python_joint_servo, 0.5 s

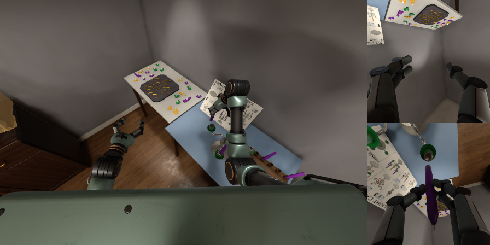R joints 21 -3 103 4 -109 -112, 552 -190 1119, 25 13 -96, -42 91 2, 5, tips 0 -12 145, 12 13 146, -12 8 146. L joints -36 12 136 0 -24 -90, 451 244 1176, 96 -8 -25, 13 98 17, 68, tips 0 43 146, 12 -41 147, -12 -42 147. Torso joints 935. Base. Camera 122 -1 1683, 54 -1 -84, -2 -100 0
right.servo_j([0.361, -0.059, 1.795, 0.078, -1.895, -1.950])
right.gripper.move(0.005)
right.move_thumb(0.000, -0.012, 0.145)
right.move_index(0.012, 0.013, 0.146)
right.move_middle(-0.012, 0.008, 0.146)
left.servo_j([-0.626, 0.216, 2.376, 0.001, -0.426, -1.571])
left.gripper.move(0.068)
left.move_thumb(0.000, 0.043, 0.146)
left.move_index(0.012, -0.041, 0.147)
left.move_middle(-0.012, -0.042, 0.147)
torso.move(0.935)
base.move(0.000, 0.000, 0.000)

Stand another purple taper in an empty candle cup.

right.servo_j([0.353, -0.033, 1.804, 0.111, -1.938, -1.945])
right.gripper.move(0.000)
right.move_thumb(0.000, 0.002, 0.138)
right.move_index(0.012, -0.001, 0.140)
right.move_middle(-0.012, -0.002, 0.142)
left.servo_j([-0.627, 0.214, 2.377, 0.002, -0.426, -1.573])
left.move_thumb(0.000, 0.044, 0.146)
